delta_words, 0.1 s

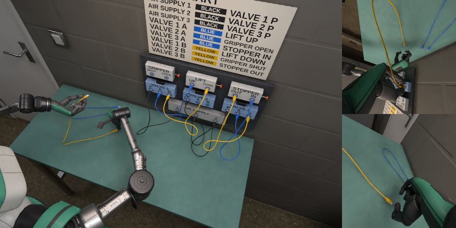R -297 1047 704, 0 100 -1, -58 1 82, 13, tips 17 27 106, 17 67 107, 7 43 74, -10 41 66, -22 39 59. L -408 835 705, 73 -3 68, -42 -81 42, 3, tips 15 -36 125, 25 -55 127, 6 -53 125, -10 -43 56, -22 -42 51. Base. Camera 1104, -1 80 59, 100 1 0

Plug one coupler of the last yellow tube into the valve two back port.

R left 1 down 41 away 3 cw 6 open 1t500500500m500500499r500500500l500500500 L right 0 tipaway 0 close 3t501490497i498508497m500504498r500500500l501501500 B500500500
